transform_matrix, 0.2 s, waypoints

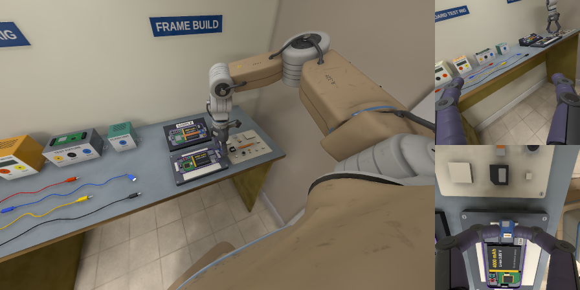R 416 -312 865, 1 -1 -100, -96 27 -1, 15, tips 0 -17 130, 0 15 131. L 171 484 980, 72 -69 -7, -69 -68 -25, 126, tips 0 75 146, 0 -74 147. Base. Head -37 45. Camera 87 -47 1333, 56 -42 -71, -60 -80 0
right matrix: -0.271 -0.963 0.005 0.416 -0.963 0.271 -0.014 -0.312 0.012 -0.009 -1.000 0.865; gripper: 0.015; thumb: 0.000 -0.017 0.130; index: 0.000 0.015 0.131
left matrix: -0.129 -0.686 0.716 0.171 -0.230 -0.681 -0.695 0.484 0.965 -0.254 -0.070 0.980; gripper: 0.126; thumb: 0.000 0.075 0.146; index: 0.000 -0.074 0.147
base: 0.000 0.000 0.000
head: -0.647 0.794

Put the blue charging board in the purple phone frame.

right matrix: -0.256 -0.967 0.003 0.421 -0.967 0.256 -0.016 -0.286 0.015 -0.007 -1.000 0.859; gripper: 0.001; thumb: 0.000 -0.014 0.129; index: 0.000 0.010 0.129
left matrix: -0.129 -0.687 0.715 0.171 -0.230 -0.681 -0.695 0.483 0.965 -0.255 -0.070 0.980
base: 0.000 0.000 0.001
head: -0.645 0.794
